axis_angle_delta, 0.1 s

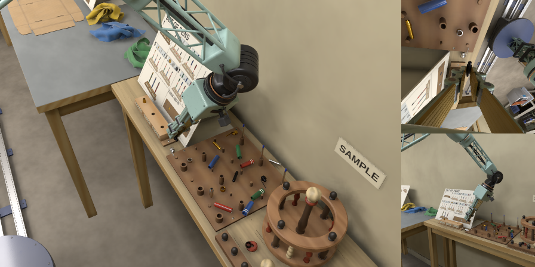R 770 -176 97, -33 45 -83, -94 -14 30, 11. Camera 453 -895 869, 35 61 -71, 87 -49 0

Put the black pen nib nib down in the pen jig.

position: -0.3 0.9 0.5; rotation: 0.17 0.46 -0.87 20.7; gripper: 0.0
